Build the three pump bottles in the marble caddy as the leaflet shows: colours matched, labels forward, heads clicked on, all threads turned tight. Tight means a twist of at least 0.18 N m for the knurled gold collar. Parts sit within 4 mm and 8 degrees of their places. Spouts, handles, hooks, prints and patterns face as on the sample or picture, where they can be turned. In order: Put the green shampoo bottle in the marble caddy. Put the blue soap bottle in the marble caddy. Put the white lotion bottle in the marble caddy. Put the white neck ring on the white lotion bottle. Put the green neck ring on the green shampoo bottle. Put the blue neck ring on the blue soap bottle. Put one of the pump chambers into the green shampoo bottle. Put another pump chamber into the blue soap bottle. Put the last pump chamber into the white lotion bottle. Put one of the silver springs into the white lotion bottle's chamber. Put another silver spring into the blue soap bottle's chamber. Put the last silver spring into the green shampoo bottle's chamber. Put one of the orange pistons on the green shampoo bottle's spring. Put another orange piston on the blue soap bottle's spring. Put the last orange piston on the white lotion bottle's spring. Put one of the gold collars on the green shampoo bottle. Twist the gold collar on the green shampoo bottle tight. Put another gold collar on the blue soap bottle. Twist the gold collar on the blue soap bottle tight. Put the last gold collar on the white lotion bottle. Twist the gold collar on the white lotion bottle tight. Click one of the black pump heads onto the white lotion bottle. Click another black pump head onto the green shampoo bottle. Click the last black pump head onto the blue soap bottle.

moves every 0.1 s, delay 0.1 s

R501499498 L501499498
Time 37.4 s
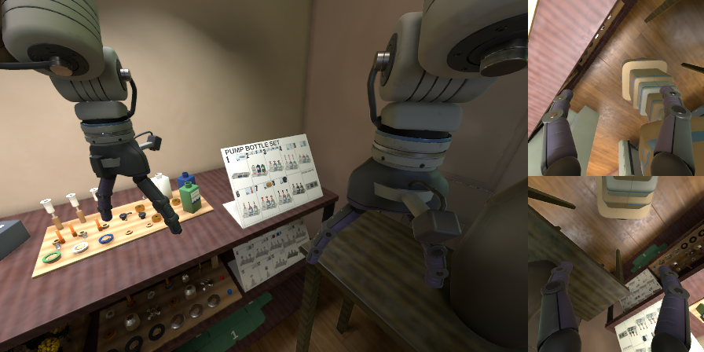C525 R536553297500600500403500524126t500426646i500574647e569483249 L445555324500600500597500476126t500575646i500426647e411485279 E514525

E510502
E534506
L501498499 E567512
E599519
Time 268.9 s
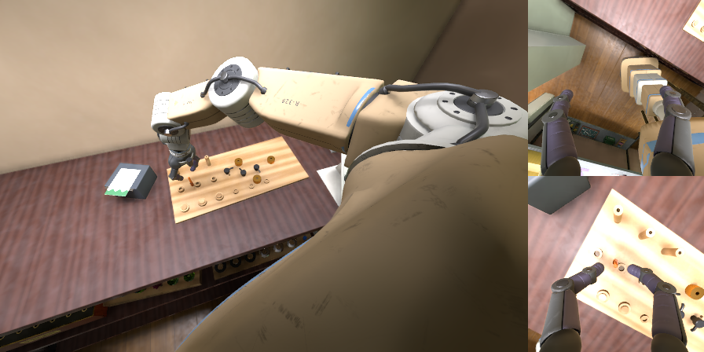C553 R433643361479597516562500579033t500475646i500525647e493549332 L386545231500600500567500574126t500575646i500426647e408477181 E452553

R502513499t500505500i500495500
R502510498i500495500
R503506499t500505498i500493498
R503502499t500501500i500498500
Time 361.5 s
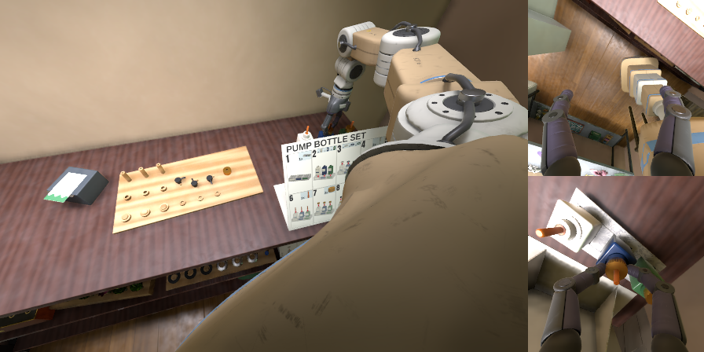C553 R565629404500600499570500571026t500479645i500522646e570542354 L385544231500600500567500574126t500575646i500426647e408477181 E452553

R500498498500499500500t500509497i500486496
R500498498500495500500t500503499i500495499
R500498498500478500500t500499500i500501500
R500498497500461500500t500497500i500503500
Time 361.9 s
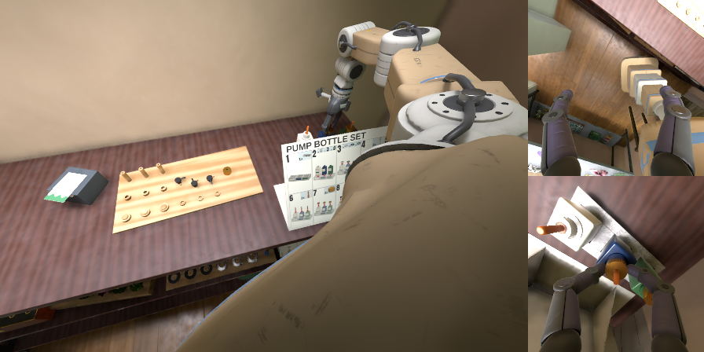C553 R565629404500600499565501576027t500478646i500522646e570542354 L385544232500600500567500574126t500575646i500426647e408477181 E452553

R500498497500452500500t500495500i500505500
R500498498500451500500t500494500i500506500
R500498498500450500500i500504500
R500498498500449500500
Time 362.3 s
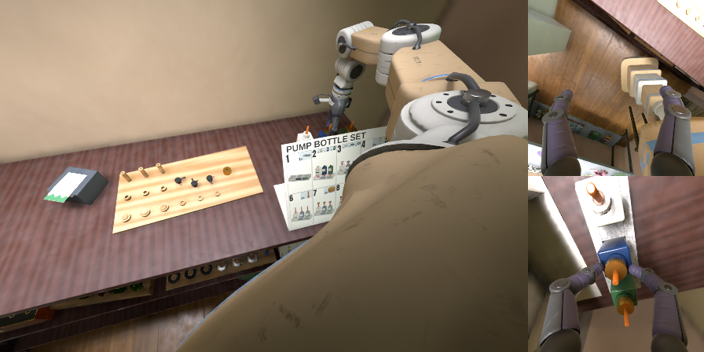C553 R565629403500600499501501600039t500472646i500528646e570541354 L385544231500600500567500574126t500575646i500426647e407477181 E452553

R500498498500449501500
R500498498500450501500
R500498498500450500500e498493501
R500498497500450500500
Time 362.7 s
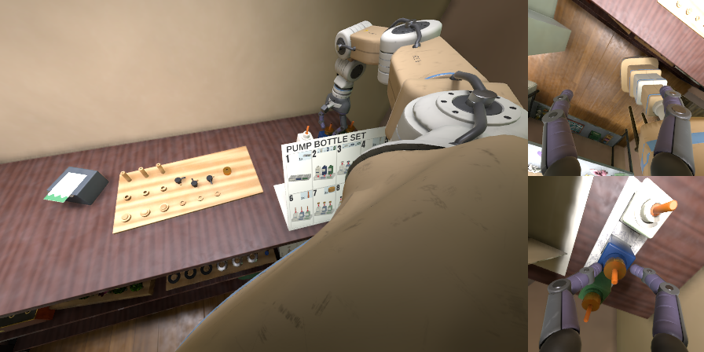C553 R565629404500600499431501573041t500471646i500529646e570540354 L385544231500600500567500574126t500575646i500426647e407477181 E452553

R500498497500450500500
R501498498500451500500
R500498498500450500500
R500498498500449500500
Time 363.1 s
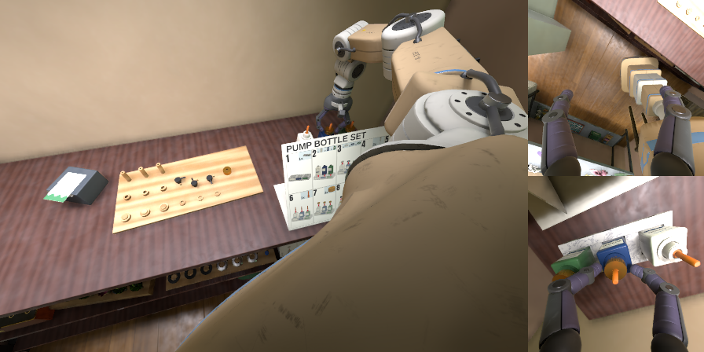C553 R565628403501600499400501506041t500471646i500529646e570538354 L385544231500600500567500574126t500575646i500426647e408477181 E452553

R500498498500450500500
R500498498500449500500
R500498498500450500500
R500498498500450500500
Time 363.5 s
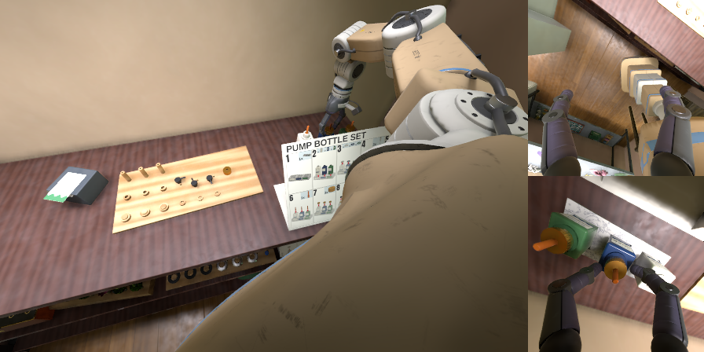C553 R565628403501600499423500436041t500471646i500529646e570536354 L385544231500600500567500574126t500575646i500426647e408477181 E452553

R500498498500449500500
R500498498500449501500e498502500
R500498498500449501500
R501498497500453500500
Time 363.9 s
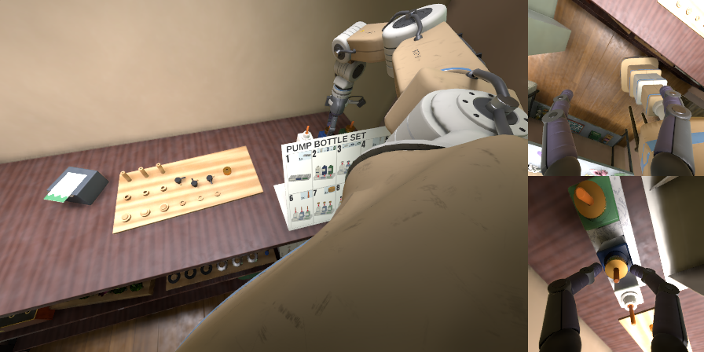C553 R565629403500600499489499401041t500471646i500529646e571536354 L385544231500600500567500574126t500575646i500426647e408477181 E452553

R500497498500471500500e497503502
R500498498500489500500
hold
R500498498
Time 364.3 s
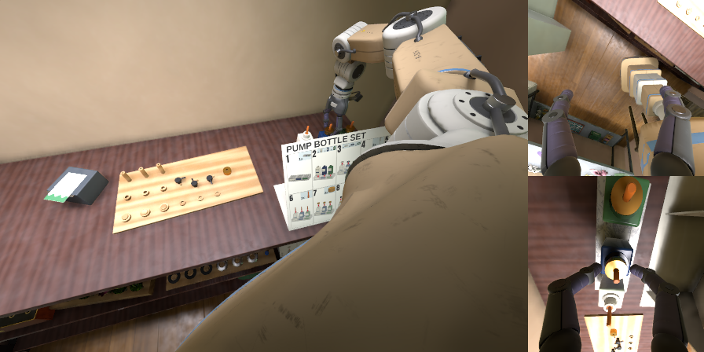C553 R565629403501600499524499403041t500471646i500529646e571537354 L385544231500600500567500574126t500575646i500426647e407477181 E452553

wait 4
Rt500504500i500496500
hold
Rt500504500i500496500
Rt500504500i500496500
Rt500504500i500496500
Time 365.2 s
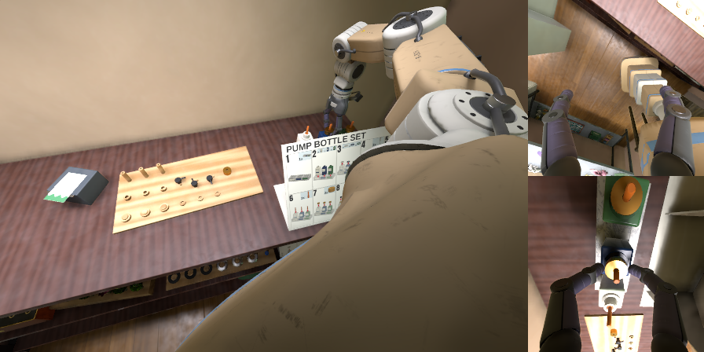C553 R565629403501600499524499403034t500475646i500526646e571537354 L385544231500600500567500574126t500575646i500426647e407477181 E452553

Rt500504500i500496500
Rt500499500i500500501
Rt500514495i500479492
Rt500528487i500460479
Rt500538478i500449464
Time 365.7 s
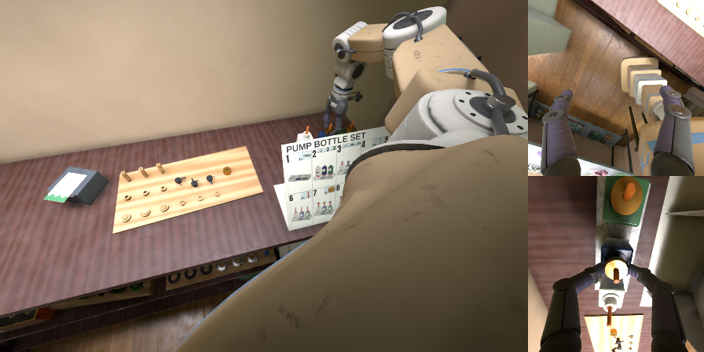C553 R565629403501600499524499403026t500478645i500521646e571537354 L385544231500600500567500574126t500575646i500426647e407477181 E452553

R500498498501511500500t500536479i500451466
R500498498501531500500t500536479i500450465
R500498498500545500500
R500498499500549500500
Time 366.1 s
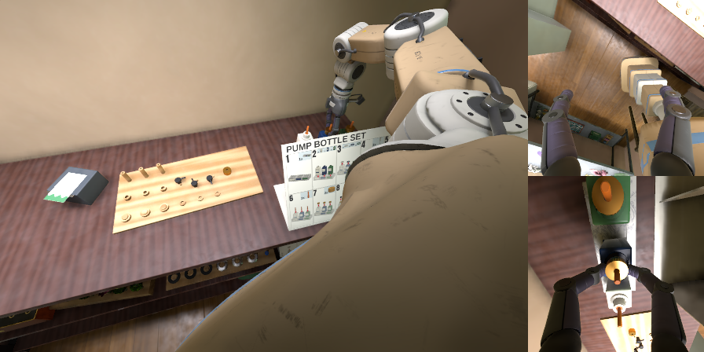C553 R565629403501600500494500400024t500480645i500521645e571537354 L385544231500600500567500574126t500575646i500426647e407477181 E452553

R499498499501550499500
R500498499501549499500
R501498498500549500500
R501498498500550500500
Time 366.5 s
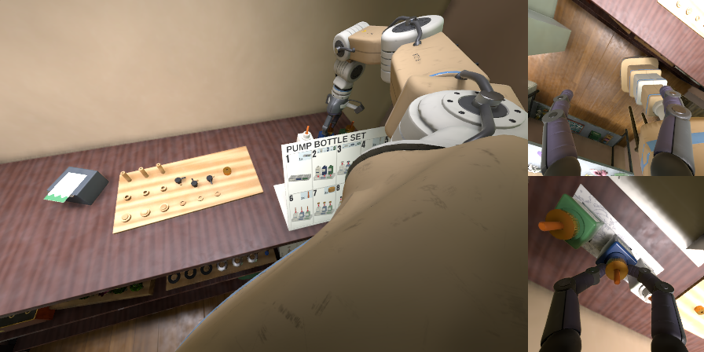C553 R565629403501600499428500430024t500480645i500521645e570539354 L385544231500600500567500574126t500575646i500426647e407477181 E452553

R500498498501550499500
R500498498501549499500
R501498498501550500500
R500498498500549500500
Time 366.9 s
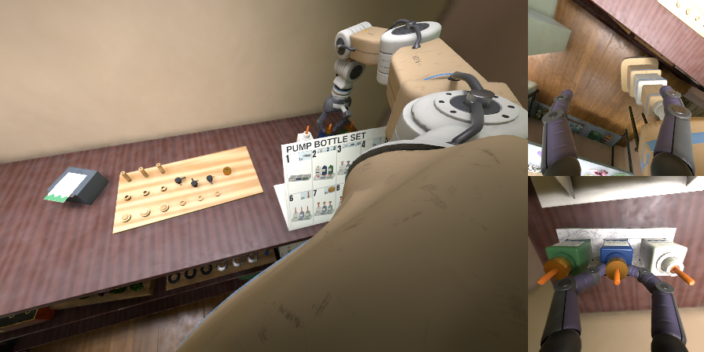C553 R565629403501600499400501497024t500480645i500521645e570541354 L385544231500600500567500574126t500575646i500426647e408477181 E452553

R500498497500543500500
R500498497500528499500
R501498498500518499500
R500498498500515500500
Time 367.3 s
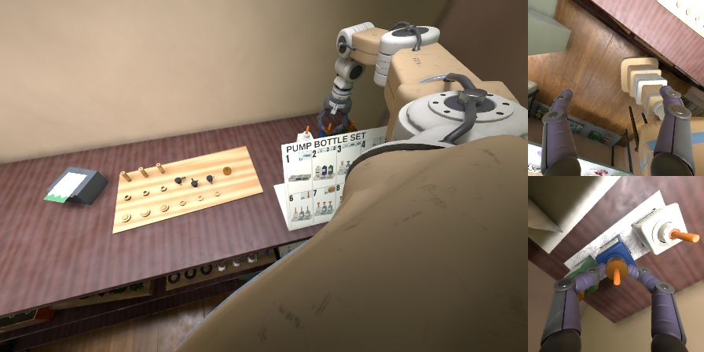C553 R565629403500600499413501549024t500480645i500521645e569542354 L385544231500600500567500574126t500575646i500426647e407477181 E452553

R500498497500514500500
R500498497500514500500e498497502
R500498497500514499500
R500497497500514499500
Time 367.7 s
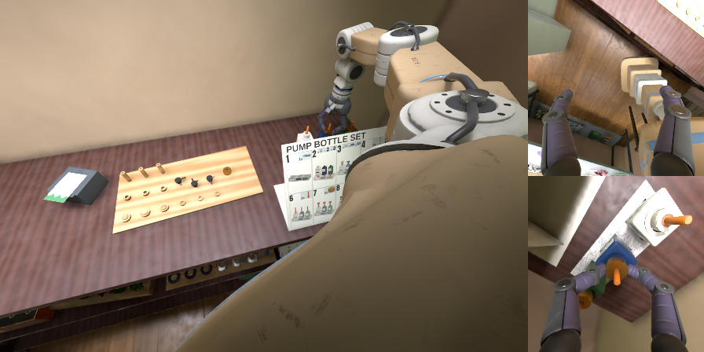C553 R565629404500600499426501567024t500480645i500521645e569542354 L385544231500600500567500574126t500575646i500426647e407477181 E452553

R500498497500514500500
R500498497500515500500
R501498497500515500500
R500498497500514500500
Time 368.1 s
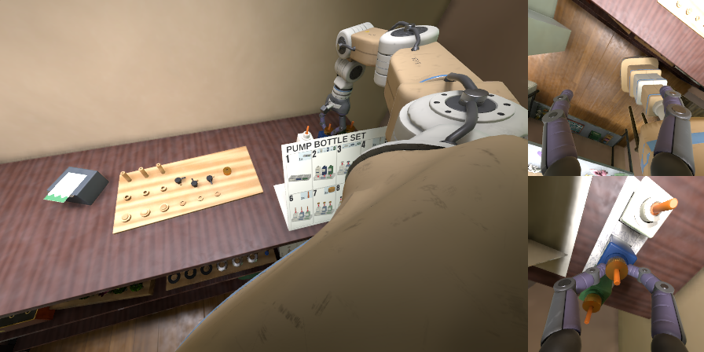C553 R565629403500600499442501582024t500480645i500521645e569542354 L385544231500600500567500574126t500575646i500426647e407477181 E452553

R500498497500514499500
R500497497500514499500e497498501
R500498497500515500500
R500498497500515500500
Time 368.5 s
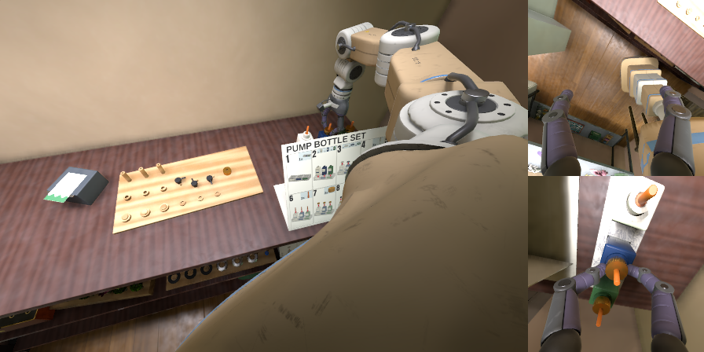C553 R565629404500600499461501592024t500480645i500521645e569542354 L385544231500600500567500574126t500575646i500426647e407477181 E452553

R500498497500515500500
R500498497500514500500
R500498497500514500500
R500497497500514500500
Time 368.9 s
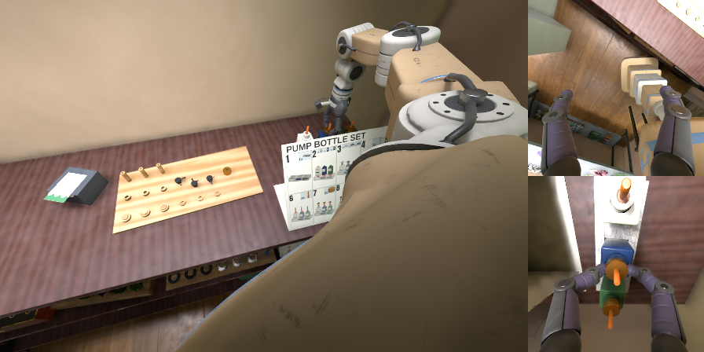C553 R565629404500600499482501598024t500480645i500521645e570542354 L385544231500600500567500574126t500575646i500426647e407477181 E452553

R500497497500515500500
R500498497500515500500
R499498497500514500500e497498503
R499498497500514500500
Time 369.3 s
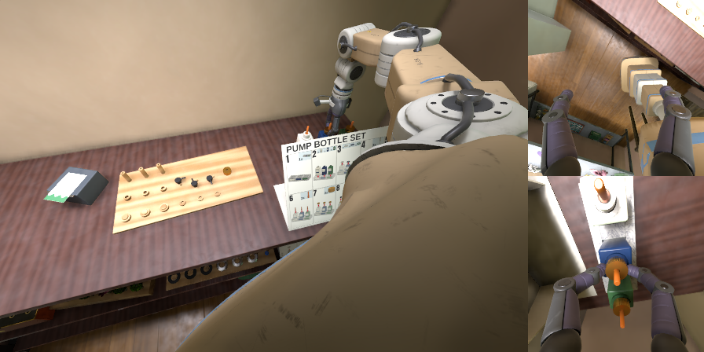C553 R565629403500600500504500600024t500480645i500521645e570542353 L385544231500600500567500574126t500575646i500426647e407477181 E452553

R500498497500515500500
R500498497500515500500
R500498497500514500500
R500498497500514500500
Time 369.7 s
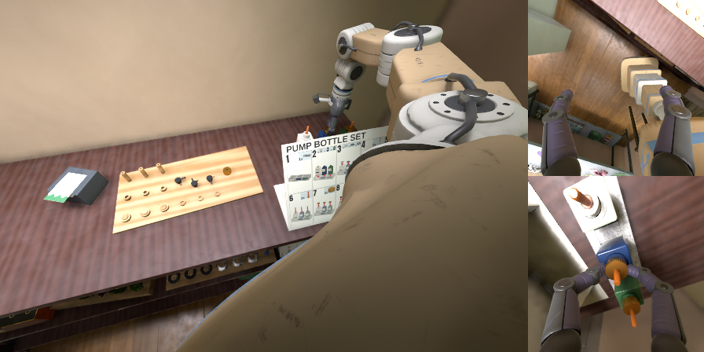C553 R565629404500600500526500596024t500480645i500521645e570542353 L385544231500600500567500574126t500575646i500426647e407477181 E452553

R500498497500515500500
R500498497499515500500
R500497498500514500500
R499497498500514500500
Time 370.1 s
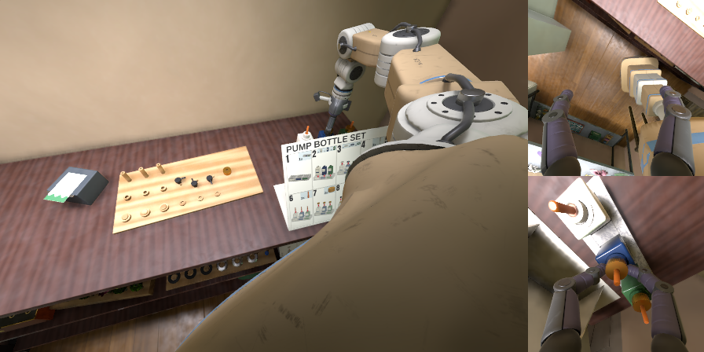C553 R565629404500600499547500588024t500480645i500521645e570542354 L385544231500600500567500574126t500575646i500426647e407477181 E452553

R500498497500514500500
R500498497500515500500
R500498497500515500500
R500498497500515500500
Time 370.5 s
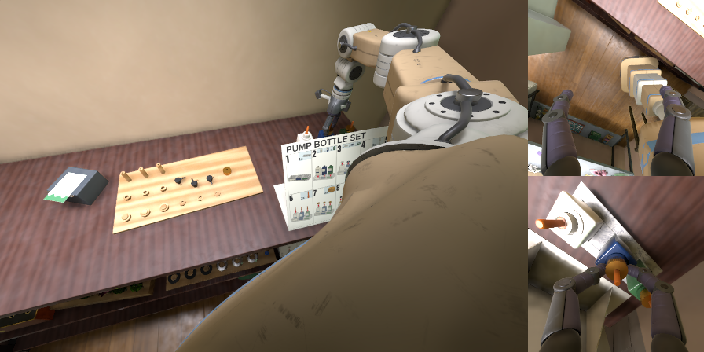C553 R565629404500600500565500576024t500480645i500521646e570543354 L385544231500600500567500574126t500575646i500426647e407477181 E452553

R500498497500514500500
R500498497500514500500
R500498497500511500500
hold
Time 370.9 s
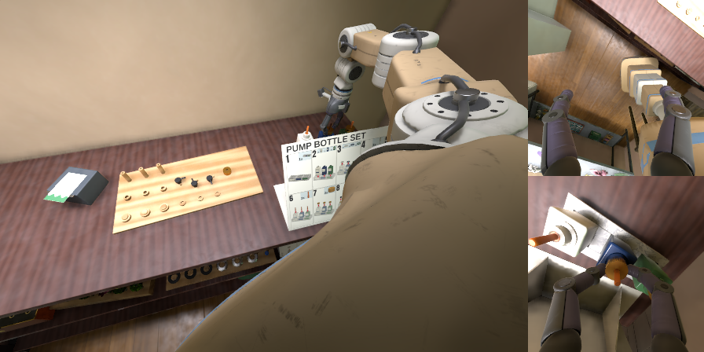C553 R565629403501600500579500561024t500480645i500521645e569543354 L385544231500600500567500574126t500575646i500426647e407477181 E452553

hold
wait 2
R499497497
hold
hold
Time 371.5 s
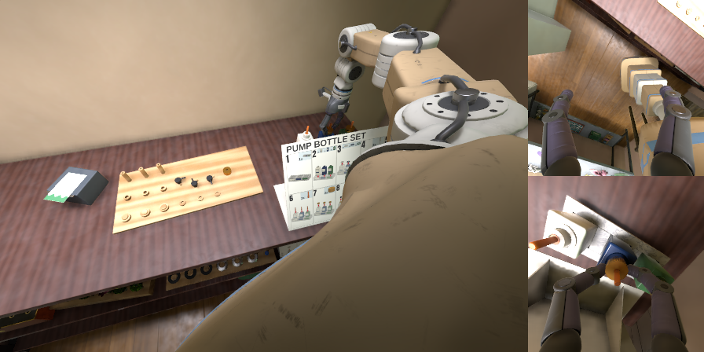C553 R565629403501600500581500559024t500480645i500521645e569543354 L385544231500600500567500574126t500575646i500426647e407477181 E452553

hold
R500498497500501501500t500519492i500470486
Rt500499500i500499500
Rt500498500i500502500
R500497497500500500500t500496500i500504500
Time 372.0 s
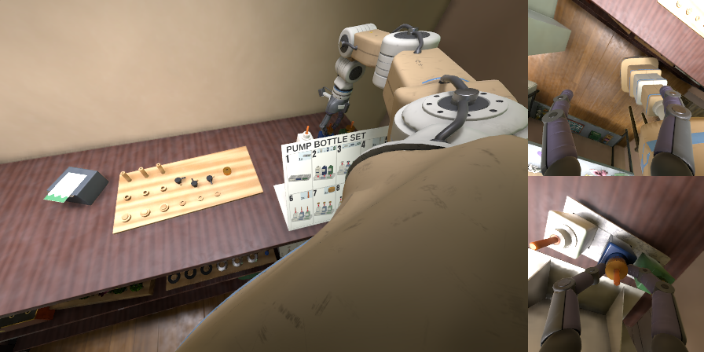C553 R565629403500600500581500559027t500478645i500522646e570543353 L385544231500600500567500574126t500575646i500426647e407477181 E452553

Rt500495500i500505500
R500498497t500494500i500506500
Rt500496501i500504501
hold
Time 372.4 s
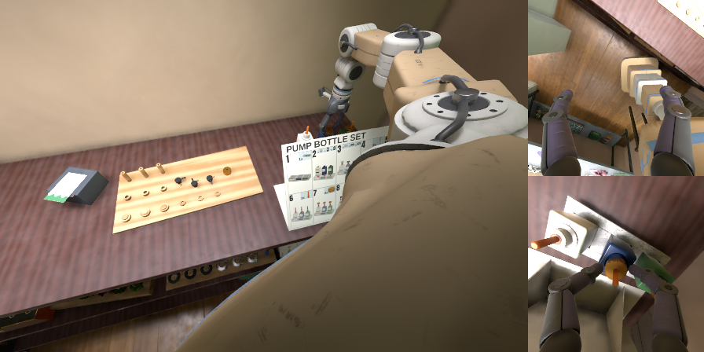C553 R565629403500600499581500559039t500472645i500528646e570543353 L385544231500600500567500574126t500575646i500426647e407477181 E452553

Rt500499501
R500498498500498500500
R500498498500488500500e497496501
R500498498500472500500
R500498497500461500500
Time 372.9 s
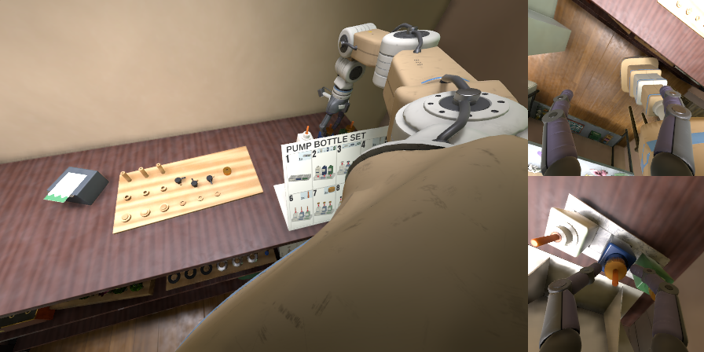C553 R565629403500600499576500565042t500471646i500529647e570543354 L385544231500600500567500574126t500575646i500426647e407477181 E452553

R500498497500456500500
R500498498500454500500
R500498498500454500500
R500497498500455501500
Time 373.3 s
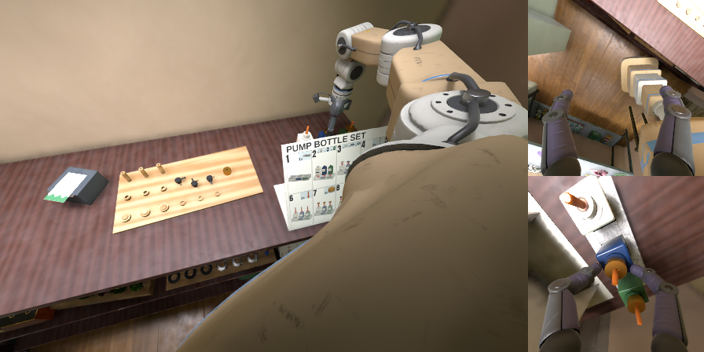C553 R565629403500600499523501597042t500471646i500529647e570541354 L385544231500600500567500574126t500575646i500426647e407477181 E452553

R500497498500455501500
R500498498500455500500
R500498497500455500500
R499498497500455500500
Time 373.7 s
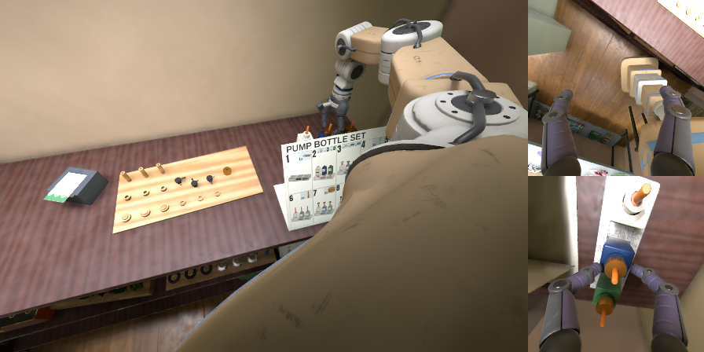C553 R565629403500600499457501590042t500471646i500529647e570540354 L385544231500600500567500574126t500575646i500426647e407477181 E452553

R500498498500455500500
R500498498500465500500
R500497498500484500500
R500498498500495500500
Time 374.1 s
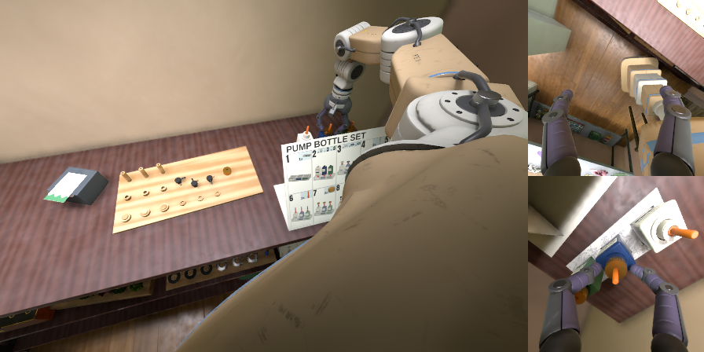C553 R565629403501600499412501548042t500471646i500529647e570540354 L385544231500600500567500574126t500575646i500426647e407477181 E452553

hold
hold
hold
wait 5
R501498498
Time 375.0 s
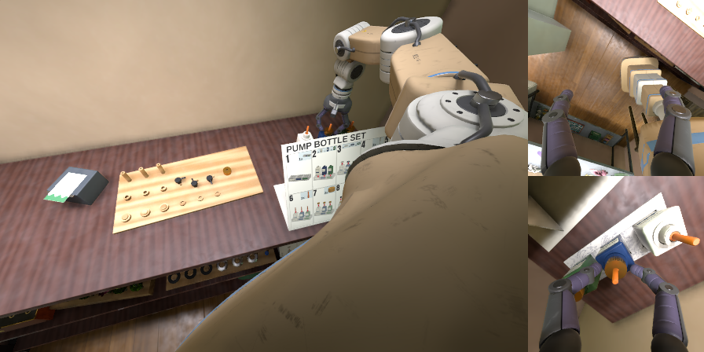C553 R565629403501600499410501544042t500471646i500529647e570540354 L385544231500600500567500574126t500575646i500426647e407477181 E452553

hold
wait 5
Rt500505500i500495500
hold
Rt500505500i500494500
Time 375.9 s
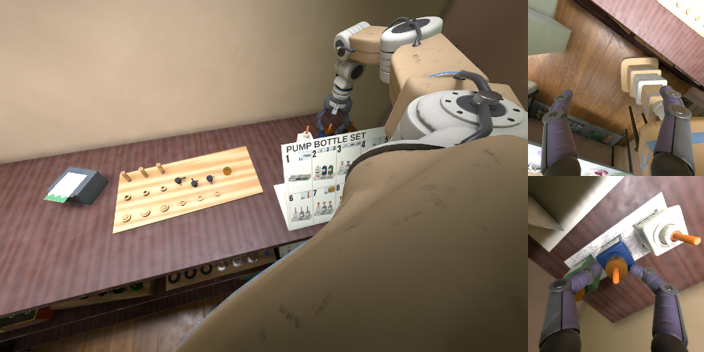C553 R565629403501600499410501544040t500471646i500529647e570540354 L385544231500600500567500574126t500575646i500426647e407477181 E452553

Rt500505500i500494500
Rt500505500i500494500
Rt500502500i500499500
Rt500514494i500478491
Rt500528486i500459477
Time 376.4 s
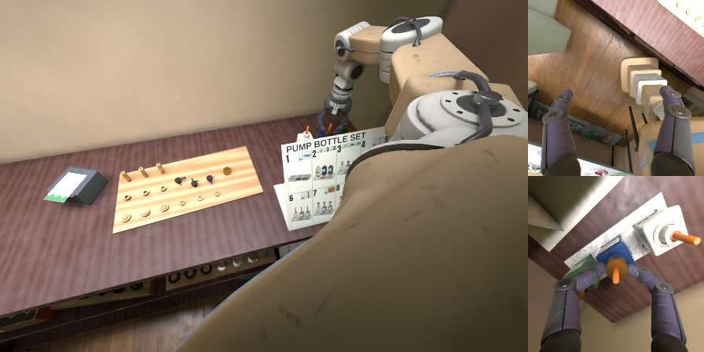C553 R565629403501600499410501544029t500477647i500523647e570540354 L385544231500600500567500574126t500575646i500426647e407477181 E452553

Rt500538477i500448462
Rt500536479i500449464
R499498498500503500500t500536479
R500498498500507500500i500448464
